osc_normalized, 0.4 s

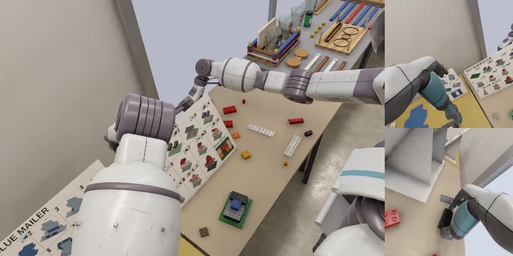R 842 -188 29, 0 1 -100, 20 98 1, 39, tips 21 15 154, 21 96 155, 9 54 93. L 520 328 506, 0 0 -100, -100 0 0, 119, tips 22 14 152, 30 -130 154, 6 -130 154. Base. Camera 110 517 1052, 50 -46 -74, -76 -64 -12

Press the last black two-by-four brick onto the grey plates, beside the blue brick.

[0.000, 0.001, 0.071, 0.000, 0.000, 0.000, 0.63, 0.004, 0.095, -0.017, 0.016, -0.089, -0.015, 0.000, -0.003, -0.034, 0.000, 0.000, 0.000, 0.000, 0.000, 0.000, -1.00, 0.000, 0.000, 0.000, 0.000, 0.000, 0.000, 0.000, 0.000, 0.000, 0.000, 0.000, 0.000]
